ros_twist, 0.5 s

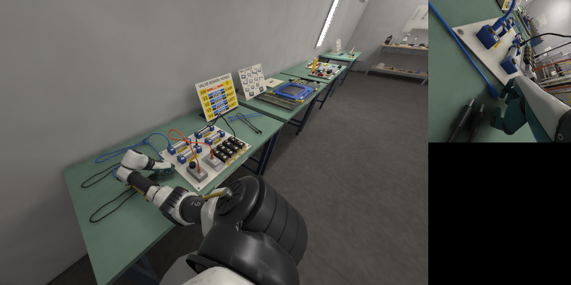R 461 -406 2, -23 8 -97, -32 -95 0, 12, tips 18 27 107, 18 66 107, 6 43 74, -10 40 66, -21 40 58. Base. Head -64 40. Camera 33 -81 660, 32 -68 -65, -90 -43 1

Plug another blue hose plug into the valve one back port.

twist: {linear: {x: -0.002, y: 0.001, z: 0.000}, angular: {x: 0.04, y: 0.10, z: 0.01}}
gripper: {position: 0.012}
thumb: {thumb_x: 0.000, thumb_y: 0.000, thumb_z: 0.000}
index: {index_x: 0.000, index_y: 0.000, index_z: 0.000}
middle: {middle_x: 0.000, middle_y: 0.000, middle_z: 0.000}
ring: {ring_x: 0.000, ring_y: 0.000, ring_z: 0.000}
little: {little_x: -0.001, little_y: -0.002, little_z: 0.001}
cmd_vel: {linear: {x: 0.000, y: 0.000}, angular: {z: 0.000}}
head: {pan: 0.00, tilt: 0.00}
